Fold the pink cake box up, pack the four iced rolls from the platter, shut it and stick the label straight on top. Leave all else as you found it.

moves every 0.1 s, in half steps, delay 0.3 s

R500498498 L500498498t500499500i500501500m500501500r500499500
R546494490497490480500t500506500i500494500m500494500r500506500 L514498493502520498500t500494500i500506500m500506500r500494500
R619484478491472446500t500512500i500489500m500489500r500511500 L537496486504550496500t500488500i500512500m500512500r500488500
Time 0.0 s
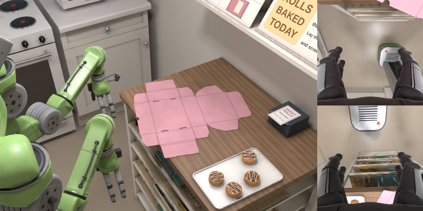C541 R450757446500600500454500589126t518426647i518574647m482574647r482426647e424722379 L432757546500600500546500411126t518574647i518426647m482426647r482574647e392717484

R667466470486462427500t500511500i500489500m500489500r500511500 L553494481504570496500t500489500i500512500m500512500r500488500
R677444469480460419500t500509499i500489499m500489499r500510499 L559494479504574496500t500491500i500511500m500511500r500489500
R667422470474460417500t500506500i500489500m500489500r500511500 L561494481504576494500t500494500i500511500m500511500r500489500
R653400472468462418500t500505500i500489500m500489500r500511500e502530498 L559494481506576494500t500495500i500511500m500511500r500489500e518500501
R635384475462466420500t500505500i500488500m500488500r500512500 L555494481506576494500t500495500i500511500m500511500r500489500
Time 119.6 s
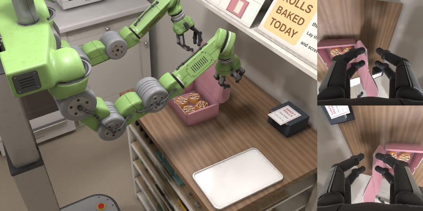C541 R564728546524591534412535469020t518481646i518518646m482517646r482483646e485702491 L532728612542591497580464548019t519519646i518483646m482482646r482518646e444706581

R490522506 L499524490
hold
L498498498
hold
hold
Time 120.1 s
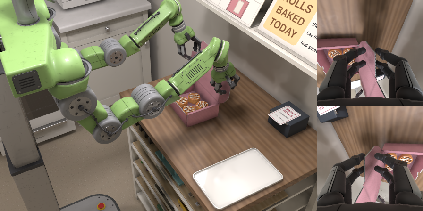C541 R561736548525591534412535469022t518481647i518519646m482519647r482482646e482707492 L532736609542591497580465549022t519519647i518482647m482482646r482519646e443711579

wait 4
Rt500506500i500496500m500495500r500505500 Lt500494500i500505500m500505500r500495500
hold
Rt500506500i500496500m500495500 Lt500494500i500505500m500505500r500495500
Rt500506500i500496500m500495500r500505500 Lt500494500i500505500m500505500r500495500
Rt500506500i500496500m500495500r500505500 Lt500494500i500505500m500505500r500495500
Rt500506500i500496500m500495500r500505500 Lt500494500i500505500m500505500r500495500
Rt500506499i500496500m500495500r500505500 Lt500494500i500506500m500505500r500495500
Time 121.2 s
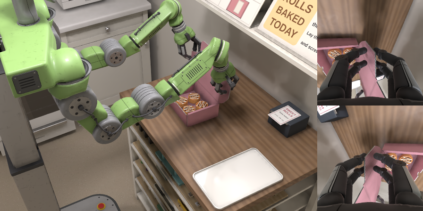C541 R561736548525591534412535469012t518487647i518515646m482514647r482486646e483707492 L532736609542591497580465549011t519513647i518486647m482486647r482514647e443711579

Rt500501499i500496500m500497500r500505500 Lt500499500i500501500m500505500r500495500
Ri500500501m500500499r500505500 L496498498t500500499m500500499r500497500
R498500500t500505498i500496498m500494497r500504498 Lt500494497i500507497m500506497r500495497
Rt500507498i500494497m500492497r500506497 Lt500492496i500509496m500507496r500493496
Rt500507498r500505497 Lt500493497m500508497
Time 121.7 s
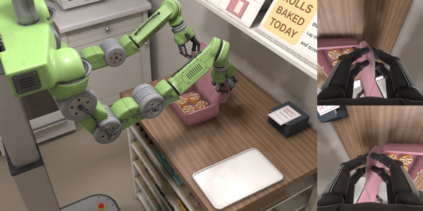C541 R561736548525591534412535469002t518493647i518511647m482510647r482492647e483707492 L532736609542591497580465549002t519508648i518490648m482491648r482509647e443711579

Rm500492497
Lt500494498
R492498496504512504500 L494496494496490500500
R480498491509530512500 L483496489486470501500
R471498487513542515500 L475496483480458499500
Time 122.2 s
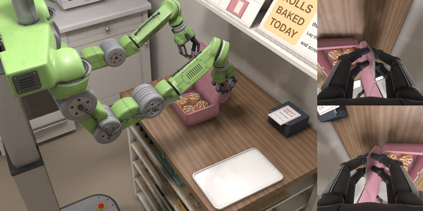C541 R561736548524591534412535469000t518494647i518510646m482509647r482493647e483707492 L532736609542591497580465549000t519507647i518491647m482491646r482508646e443711579

R467498490515546517500 L471498481478454499500
R468500492517546517500 L471500481476454497500
R468502494519544517500 L475502479476456495500i500505498r500496498
R470504496521544517500 L479504479474456493500
R472504497523542515500 L481504477474458493500
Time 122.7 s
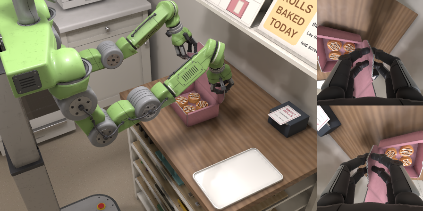C541 R556736546525590535404526501000t518494647i518509645m482510647r482493646e477709489 L527736606543590497560474575000t519507647i518492646m482491647r482507646e437714576

R472504499521542517500 L481504477474460493500
R472506501521540517500 L483504477474460495500
R472506503523540517500 L485506477472460495500
R474508503523540519500 L489506477472460493500
R476506503521536517500 L489506479474462495500
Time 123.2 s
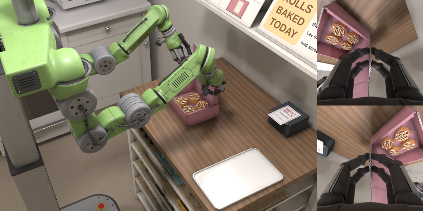C541 R549737546527587541410509542000t518494647i518509645m482509647r482493646e469713484 L522737601549587495525491596000t519507647i518492646m482491647r482507646e430718573

R476508503517530515500 L489508481476468495500
R478510503517528515500e484522493 L487510483478472495500e488506495
R480512503517526515500e494516496 L489510483480474497500e482516491
R480512503517526515500 L491512484478474497500
R482512503517528517500 L491512484476472497500i500507498m500508497r500498500
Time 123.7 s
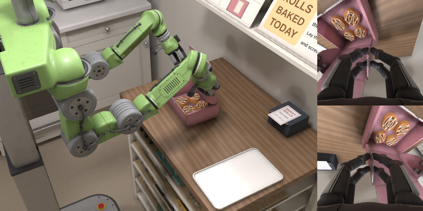C541 R543739547529584547428486568000t518494647i518510646m482509646r482493646e462717481 L519739595555583492492514599000t519507647i518491647m482492647r482507645e423722569

R482516503515520511500 L489516487482480495500
R482522497514508501500 L485522489492492490500
R484526493512498491500r500502500 L484526493497502486500
R486530493511494489500 L484528495501504484500
R488532495511494487500 L488530495503506484500
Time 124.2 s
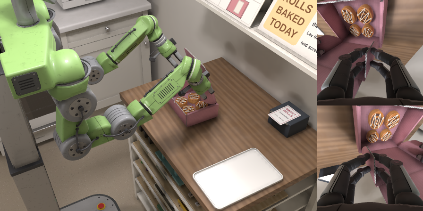C541 R539741547531579553447468579000t518494647i518510646m482509646r482494645e456721477 L517741591560579490473532591000t518507647i518491647m482491647r482507645e417727566

R490534495509494486500 L490532497505506484500
R492536494507492482500 L490536499507508482500
R494536496507492482500 L492536498509508482500
R496528496507494486500 L494528498507506486500
R498516496
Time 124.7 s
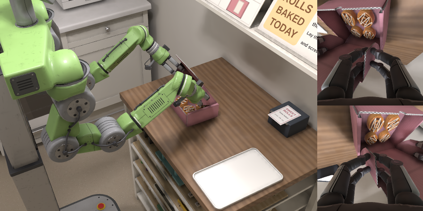C541 R535747546538569562440467573001t518494647i518511646m482510647r482494645e447730471 L514747590572569490482533592000t518507647i518491648m482491647r482507645e406736562

R500508498500498498500i500493497r500501500 Lt500493497i500508496
L500504500
hold
Rt500503499i500496499m500496499
Rt500499500i500500501m500499500r500501500
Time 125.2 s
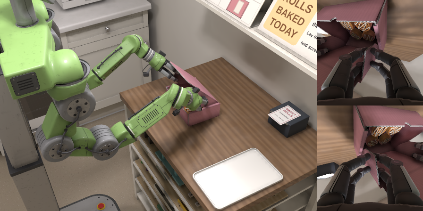C541 R534751545542562566435469570001t518494647i518511646m482510647r482494645e443733469 L513751590577563490487531594000t518507647i518491647m482491647r482507645e402740560

Ri500501500m500501500r500499500
Rt500498500i500502500m500502500r500498500
Rt500498500i500502499m500502499r500497500
Rt500497500i500503500m500503500r500497500
Rt500489500i500508500m500508500r500490501
Rt501488499i500507500m500506500
Rt501490499i500503500
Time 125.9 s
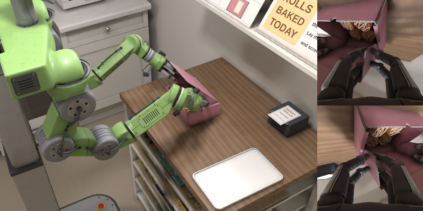C541 R535752545541563566435470570007t518491647i518514647m482513647r482491645e443733469 L513751590577563490487531594000t518507647i518491647m482491647r482507645e402740560

Rt500498500m500501500
Rt500502500
hold
R490494497500500502500
R475488489498500506500 Lt501493497i499509496m499509496
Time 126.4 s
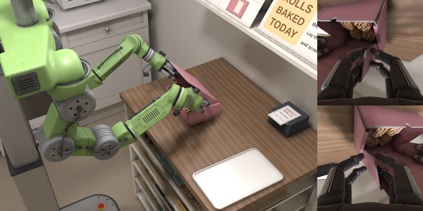C541 R535752545541563566435470570022t518480647i518519647m482518647r482482646e443733469 L513751590577563490487531594000t518507647i518491647m482491647r482506645e402740560

R465484484496498508500
R461480482497498510500
R467482480495498512500e492494496
R477484473493498516500
R486488469491500520500
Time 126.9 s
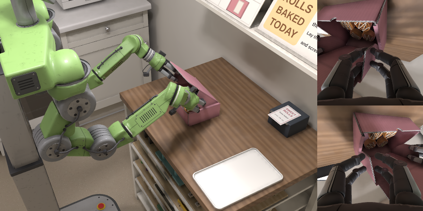C541 R528749542537566565436467570021t518482646i518518647m482518647r482482646e440732468 L513751590577563490487531594000t518507647i518491647m482491647r482507645e402740560

R494490464491500522500
R506492458489500525500
R520494451485500529500
R514468455488518531500
R493420472493550526500
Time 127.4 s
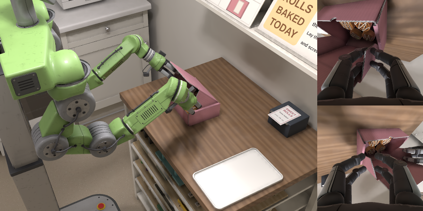C541 R525746534524577560442462572021t518482646i518518647m482518647r482482646e444726468 L513751590577563490487531594000t518507647i518491647m482491647r482507645e402740560

R472394499495574518500
R459400528495584514500
R455420552501584514500
R452438571511584511500
R448458587520584509500
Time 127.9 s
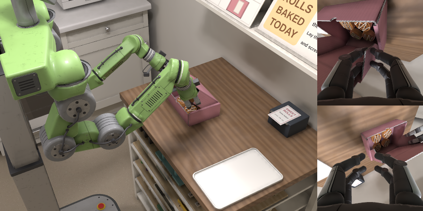C541 R523728529530585542490458590021t518482646i518518647m482518647r482482646e450721473 L513751590577563490487531594000t518507647i518491647m482491647r482507645e402740560

R445478601530582506500
R444492611540580504500
R446498615546580502500
R459500590540562500500
R478500545522530499500
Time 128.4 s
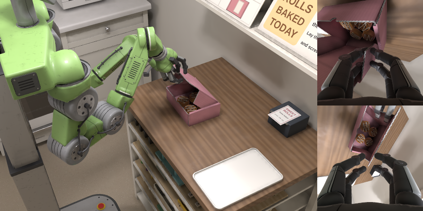C541 R510719553550581529555444562021t518482646i518518647m482518647r482482646e446718487 L513751590577563490487531594000t518507647i518491647m482491647r482506645e402740560

hold
hold
hold
hold
hold
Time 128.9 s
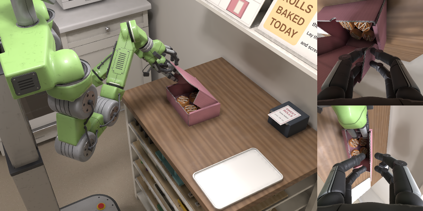C541 R505719565559576527569435533021t518482646i518518647m482518647r482482646e443718492 L513751590577563490487531594000t518507647i518491647m482490647r482506645e402740560

R500500498
hold
hold
R500500498
hold
R502500498t500502500i500497500m500497500r500502500e500494496 Le498490498
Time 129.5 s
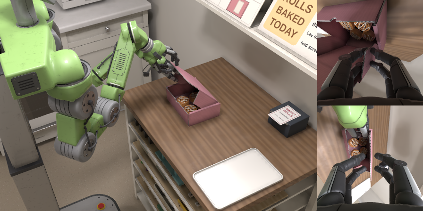C541 R505719565558576527569435533021t518482646i518518647m482518647r482482646e443718492 L513751590577563490487531594000t518507647i518491647m482490647r482506645e402740560

R508504500t500504500i500494500m500495500r500504500e504496498
R514510501t500504500m500495500e508506504 Le500494500
R514514503t500504501i500494500m500494500r500504501
R512512505t500504501i500494500m500494500r500504501
R508512504t500505500i500494500m500494500r500505500
R506510502t500506500i500494500m500494500r500506500
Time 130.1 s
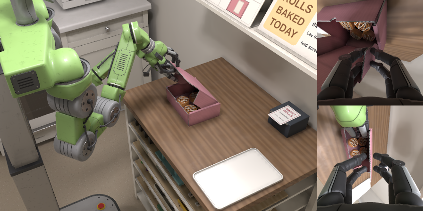C541 R507721565558576527569436533012t518486646i518513647m482514647r482486646e444719493 L513751590577563490487531594000t518507647i518491647m482490647r482506645e402738560

R506506502t500506500i500495500m500494500r500506500
R504504502t500505500r500506500
R502502500t500506497i500490496m500491496r500509496
R502504500500500502500i500490495m500491495
Rr500507496
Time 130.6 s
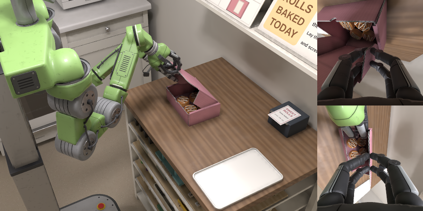C541 R510723566559576527569435533000t518493647i518507647m482506647r482492647e445719493 L513751590577563490487531594000t518507647i518491647m482490647r482506645e402738560

Rr500504498
R500504500500500500500t500506498i500492496m500492497r500507497 Lt501495498i499507497m499507497r500499500
Lt500498499i500502499m500502499
Lt500501500i500499500m500499500r500501500
Lt500501500i500499500m500499500r500502500
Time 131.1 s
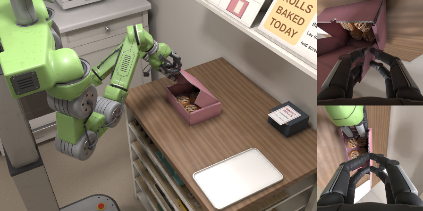C541 R510723566558577528569436533000t518494646i518504646m482504646r482495646e445719493 L513751590577563490487531594001t518507647i518490648m482490647r482506645e402738560

Lt500502500i500498500m500499500r500503500
Lt500502500i500498500m500498500r500503500
Rm500491496 L500500498502500500500t500507499i500495499m500495499r500506500
Lt500511499i500493499m500492499r500509501
Lt500509499m500495500
Lt500503500
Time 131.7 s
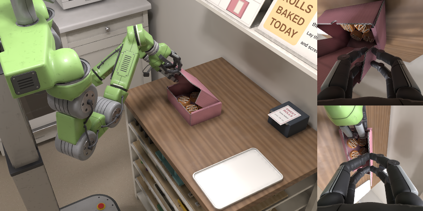C541 R510723566558577528569436533000t518494647i518504646m482505647r482494646e445719493 L513752590577563490487531594008t518511647i518487647m482487647r482510645e402738560

Li500499500
hold
L496498498
L484492491498500504500
L471484483494500508500
L465478480492500508500
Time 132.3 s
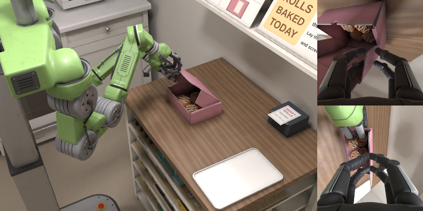C541 R510723566558577528569436533000t518494647i518504646m482505647r482494646e445719493 L513751590577563490487530594020t518518647i518482647m482482647r482517646e402739560

L463480482495500510500
L466484492493500512500
Re502506504 L468486504491500516500
L469488514489500521500
L471488523487500523500
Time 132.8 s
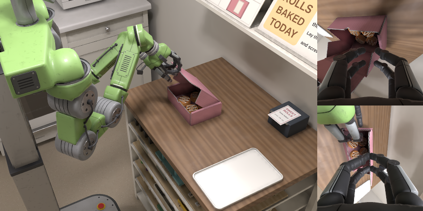C541 R510723566558577528569436533000t518494647i518504646m482505647r482494646e445719493 L504747586571569487484534593020t518518647i518482647m482482647r482518646e399736559

L472494537485500527500
L482494549485502529500
L523482561487508517500
L565472565486516503500
Rt500506497i500491496m500490495r500509496 L591476559486518497500
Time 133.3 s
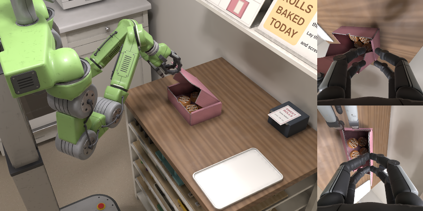C541 R510723566558577528569436533000t518494647i518504646m482505647r482494646e445720493 L497746594555580478476541588020t518518647i518482647m482482647r482518646e406726566

L602486547488518493500
Ri500491497m500491496 L611502526488518491500
L611512508488516491500
L572510500494510494500
L528504497
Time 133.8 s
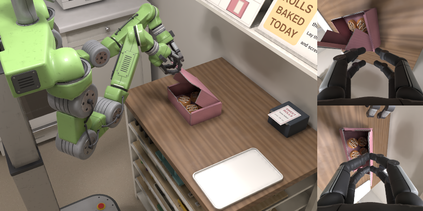C541 R510723567558577528569436533000t518494647i518504646m482505647r482494646e445720493 L520742608550575458491553584020t518518647i518482647m482482647r482518646e429712586

hold
hold
Ri500490495m500490495
Rt500508496i500489494m500489494r500511495
Rt500509496i500487494m500487494r500512495 L502502498
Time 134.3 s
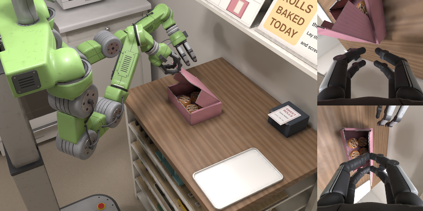C541 R510723567558577528569436533000t518494647i518505647m482505647r482494646e445720493 L529743608550573453496556583020t518518647i518482647m482482647r482518646e437707590

Rt500510495i500486493m500486493r500513494 L504502498
Rt500511495i500485493m500485493r500515493
Rt500512494i500484492m500484492r500516492
Rt500513494i500482491m500482491r500517492
Rt500514493i500481490m500481490r500518491
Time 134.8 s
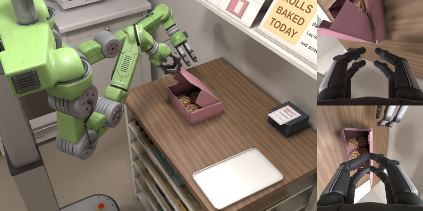C541 R510723567558577528569436533000t518494647i518504646m482505646r482494646e445720493 L530744608550573454496556583020t518518647i518482647m482482647r482518646e437708590

Ri500480489m500480489r500519490 L507502490498502498500t500504500i500496500m500496500r500504500
Rt500515492i500479488m500479488r500520489 L532516468494508496500t500509500i500491500m500491500r500510500
L555528447492512494500t500514500i500485500m500486500r500515500
R500500498t500507496i500489494m500489494r500510495 L567532439490514493500t500517500i500483500m500483500r500518500
Rt500502498i500496498m500496498r500503498 L563532441490512493500t500517500i500481500m500482500r500519500
Ri500497498m500497498r500502498 L549530447492510492500t500513500m500486500
Rt500502498 L534528454494508494500
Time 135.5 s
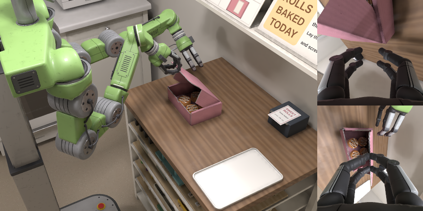C541 R510723567558577527569436533000t518494647i518504646m482505646r482494646e445720493 L540749599549568445505561579047t518532647i518469647m482469647r482531647e445705590

L524526463496506496500
L518526467498504496500
Rt500503499 L507526474
R498502496 L497520478
R494514494500498500500i500497499 L489504485502498498500e483542485
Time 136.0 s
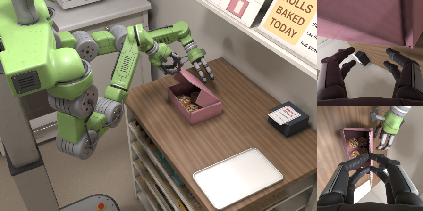C541 R510723567558577527569436533000t518492646i518505646m482505646r482493646e445720493 L549757588547563438513565575073t518545647i518456647m482455647r482544646e454700589

R490524493 L485490489502500496500
R486532491 L488490493502500496500
R483538489m500497499 L494496496
R488542491 L498498498500500498500
R492546494 L498500498502500496500
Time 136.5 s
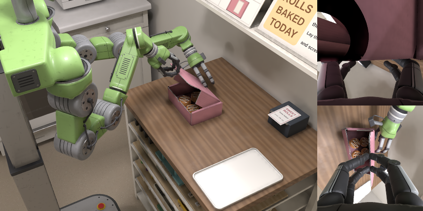C541 R508727565558577528569436533000t518492646i518505646m482505646r482492646e443722490 L548758585549562439515564576073t518545647i518456647m482455647r482544646e450709586

R494548496502500496500t500505498i500495498m500494498r500506498 L498500496502500496500
R496550498504500492500i500495498r500507498 L496500494502500496500t501497500
R500550500505500490500t500506498 L494502494502498496500
R506550504505500490500i500494498m500494498e491538480 L494502496502498498500t501493500e490516493
R510552505505498490500t500507498r500508497 L496502496502496496500t501492500e486520491
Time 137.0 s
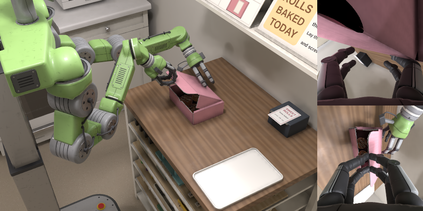C541 R505738564560575529567433533000t518493646i518503645m482503645r482493645e439729484 L548758585550561439518562577078t518550646i518456647m482455647r482544646e449711586

R512550507505498490500t500508497e495520490 L496502494504496492500t501495500e481530489
R512544507505500490500i500494498r500509497e493524484 L494502494505496490500t500495500i500506500m500505499r500494500e488520491
R514538507507500488500t500508497i500493497m500493497r500510496e498514494 L492502492505498490500t500493500i500512499m500511499r500488499e479532487
R518524509507500488500t500509496i500491496m500491496r500512495e500518496 L492502494506498492500i500513499e488526493
R518514507505500490500t500511496i500489496m500489495r500514494 L494504494506498494500t500496501i500509500m500504500r500496500
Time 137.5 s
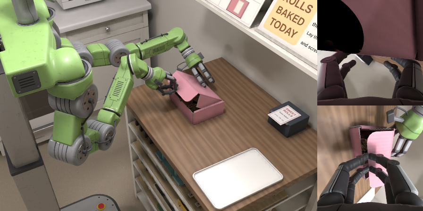C541 R507750565566568532561427530000t518492647i518503645m482503645r482492646e437736479 L548758585555559441522558579076t519547646i518454647m482456647r482544646e445716584

R512510505t500512495i500488495m500488494r500515493 L496504496506500494500t500499500i500505500m500498500r500502500
R506516502i500487495m500487494r500517493 L494506494506500492500t500501500i500502500m500495500r500505501
R506516502i500488494m500488494r500515493 L492506494507500486500t500501500i500501500m500495500r500505500
R508512502t500513494i500487494m500487493r500516492 L490506495511500481500t500496500i500505500m500501500r500499500
R508508502t500514494i500486493m500485493r500517492 L488504493515500479500t500496500m500502500r500498500
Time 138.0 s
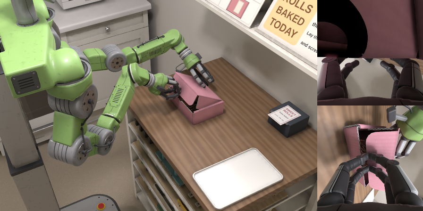C541 R511755567570562535556422528000t518492647i518502645m482503646r482492647e436740478 L547757584560557444526553581070t518544646i518459646m482463646r482536646e442721582

R506504502t500515493i500485492m500484492r500518491 L483504489521500479500t500499500i500498500m500497500r500504500
Ri500484491m500483491r500520490 L477502485531502482500m500495500r500506500
Rt500511495i500489495m500489495r500514494 L475500485539504486500t500499500i500499500m500498500r500503500
R500496498t500505498i500498499m500498499r500505498 L481502487540506490500t500502500i500494500m500496500r500505500
Rt500504497m500499499 L487508487538506492500i500493500
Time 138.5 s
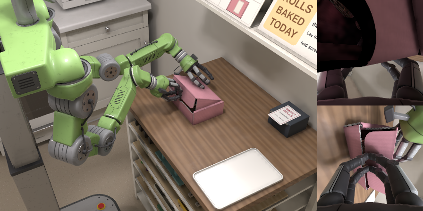C541 R512758567570562535556422528000t518492647i518502645m482502645r482492647e437740478 L545756583570553453533534588066t518543647i518460646m482459646r482540646e433731576

R500496498i500499499r500505497 L491514488534508494500i500491500
Rm500499499 L492518490530508496500i500489501m500498500
R500496500t500505498 L492518492528508497500t500501500i500488501
R500496500 L492520492522506499500i500487501
Rt500504498r500506498 L492522494514504501500i500486500
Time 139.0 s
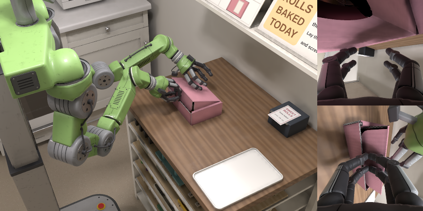C541 R511758567570562534556422528000t518491647i518502645m482502645r482490647e436740478 L543753581574558466538504592067t518544647i518461646m482456646r482545646e429735570

R502494502i500501500m500501500 Li500486500
Rr500505498 Li500485500
R502494502502500498500 Li500484500
Li500483500
Rt500504498 Li500482500
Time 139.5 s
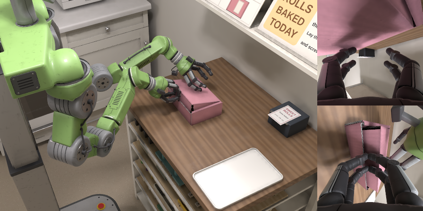C541 R510758566570562534556422528000t518490647i518502644m482502644r482490647e436740477 L543753580575559471540495592069t518545647i518460646m482455646r482545646e428736569

Li500481499
R498490500t500501499i500504501m500504501r500503498 Li500481499
R490484495t500494499i500512502m500512502r500495499 L494520496i500480499
R485480487500500502500t500488500i500520503m500519502r500488500 L494518496504502502500i500480499
R485478481498500504500t500487500i500518502m500518502r500487500 L496514494508504500500
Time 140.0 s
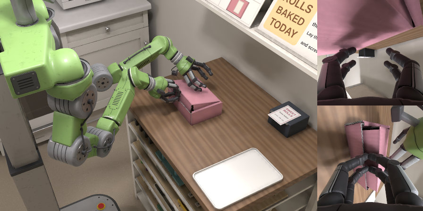C541 R510758566571562535555421527000t518490646i518503644m482503644r482490647e436740477 L543753581575559471540495592070t518545647i518459647m482455646r482545646e428736569

R493474474496500506500t500492501i500511501m500511501r500491501 L498510494i500493499
R500472468496500508500t500498500i500504500r500497500 L500510496508502500500i500497499
R514468459495500510500m500501500 L500510498510502499500i500499500
R531464448495500512500t500502500i500499500 L500510498510502497500i500502500
R549466441496500508500m500499500r500501500 L500512498i500504501
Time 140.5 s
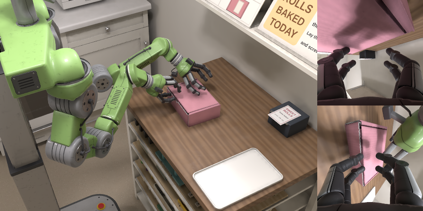C541 R508752561568565534558424529029t518477647i518522647m482522646r482478647e435739474 L543756580574561472541492591085t518545647i518444646m482455646r482545646e427737568

R561474439 Li500507501
R575486436502500496500i500499500 L500514500i500509501
R589498433505498490500 Li500511501
R599506433507498484500t500501500i500499500m500499500r500501500 Li500513501
R605510437509498480500 L500514502506500500500i500514502
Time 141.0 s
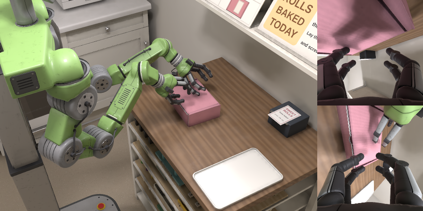C541 R521745546565569533562427531027t518479646i518521647m482521646r482479646e437736472 L543756580575561472542489590085t518545647i518444645m482455646r482545646e427737568

R609510442511498477500 Li500516502
R611512446511498477500 Li500517501
R614512452511500479500 Li500518501
R616514460511500479500 Li500518500
R618514464511498477500 Li500517500
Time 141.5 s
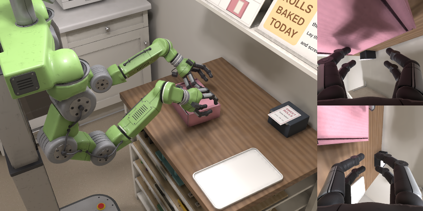C541 R550747530574554540548416525025t518480646i518520647m482520646r482480646e441741469 L543756580574561472542489590081t518545647i518448646m482455646r482545646e428737568

R618514464511498477500 Li500515500
R618514464511498477500 Li500513500
R618514466511498477500
R589512475509500484500
R542506490
